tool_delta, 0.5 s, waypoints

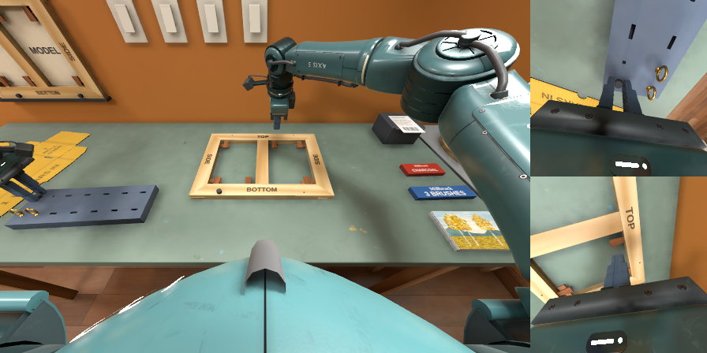R 38 311 520, 0 97 24, 0 -24 97, 0. L -618 380 289, -1 100 0, 5 0 -100, 15. Base. Head 0 47. Camera 1217, 0 73 68, 100 0 0

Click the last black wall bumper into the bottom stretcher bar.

R486501497 L501500483500500500485 B500500500
